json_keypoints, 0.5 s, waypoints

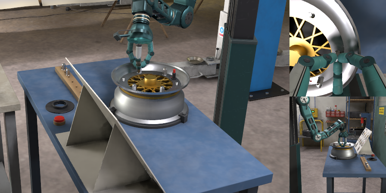R 301 348 137, 0 0 -100, -6 -100 0, 4, tips 0 -11 150, 8 4 150, -10 6 150. Base. Camera 264 2001 813, 1 -90 -44, -100 -3 4
{"arm": {"points": [301.4, 347.7, 257.3, 302.0, 359.9, 137.3, 300.7, 335.9, 137.2], "thumb": [0.0, -10.6, 150.3], "index": [7.8, 4.5, 149.6], "middle": [-9.9, 5.7, 149.7]}, "base": [0.0, 0.0, 0.000]}

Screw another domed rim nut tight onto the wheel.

{"arm": {"points": [301.2, 347.9, 259.4, 300.7, 369.9, 139.3, 301.5, 325.4, 139.4], "thumb": [0.0, -21.5, 152.7], "index": [19.0, 10.6, 152.6], "middle": [-18.8, 10.6, 152.9]}}
